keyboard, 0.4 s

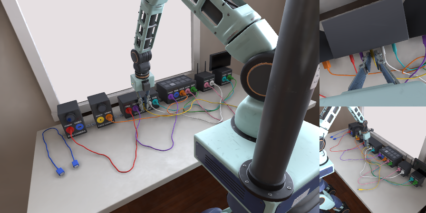R -127 462 829, -11 97 22, 89 0 46, 15. Base. Camera 1303, -5 50 87, 100 10 0

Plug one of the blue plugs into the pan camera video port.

> d2 r5 s4 z11
